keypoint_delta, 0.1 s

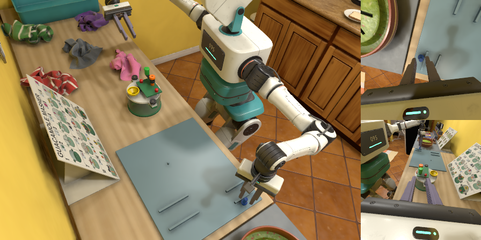R -197 652 1073, 48 43 -77, -85 0 -53, 30. L 276 829 384, 0 100 0, -84 0 54, 28. Base. Camera 893, 4 75 66, 100 -6 0

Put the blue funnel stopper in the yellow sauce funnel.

R500500500500500500500500500 L500506500499500501499500501 B500500500
